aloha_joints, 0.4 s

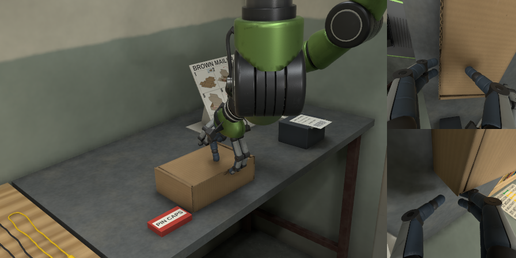R joints -13 14 52 -11 -46 -75, 575 -45 57, 26 60 -76, -29 80 53, 24, tips 0 -21 145, 12 20 146, -12 19 146. L joints -42 -9 85 -45 -50 -111, 408 25 84, 13 1 -99, 99 9 13, 52, tips 0 35 146, 12 -34 147, -12 -34 147. Torso joints 827. Base. Camera -328 653 575, 75 -54 -38, -60 -80 -5
[-0.732, -0.149, 1.486, -0.790, -0.867, -1.935, 0.41, 0.000, 0.035, 0.146, 0.012, -0.034, 0.147, -0.012, -0.034, 0.147, -0.232, 0.249, 0.914, -0.195, -0.800, -1.302, 0.19, 0.000, -0.021, 0.145, 0.012, 0.020, 0.146, -0.012, 0.019, 0.146, 0.827, 0.000, 0.000, 0.000]

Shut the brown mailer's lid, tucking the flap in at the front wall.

[-0.726, -0.165, 1.567, -0.736, -0.917, -2.009, 0.23, 0.000, 0.023, 0.146, 0.012, -0.021, 0.147, -0.012, -0.021, 0.147, -0.187, 0.275, 0.951, -0.163, -0.854, -1.373, 0.34, 0.000, -0.031, 0.145, 0.012, 0.030, 0.146, -0.012, 0.030, 0.146, 0.827, 0.000, 0.000, 0.000]
